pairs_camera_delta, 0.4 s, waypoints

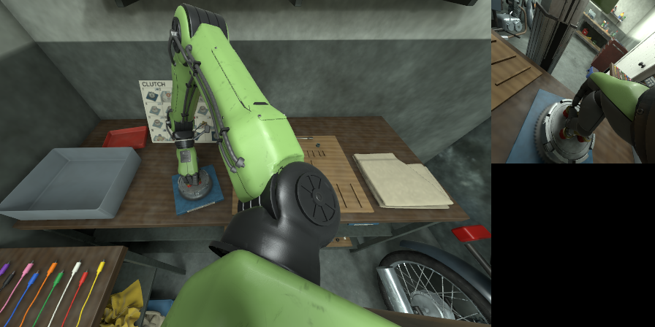R -186 63 635, 1 64 76, 13 76 -64, 0, tips 18 35 106, 19 56 108, 6 43 74, -10 41 66. Base. Head -66 52. Camera 634, 0 -61 -79

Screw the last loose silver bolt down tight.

position x=+0 y=+0 z=+0 rotation rx=-0.1 ry=+0.0 rz=+0.0 grip=-1 thumb thumb_x=+1 thumb_y=+8 thumb_z=-3 index index_x=+1 index_y=-8 index_z=-4 middle middle_x=+0 middle_y=+0 middle_z=-5 ring ring_x=+0 ring_y=+0 ring_z=-4 | base forward=+0 left=+0 turn_left=+0.0
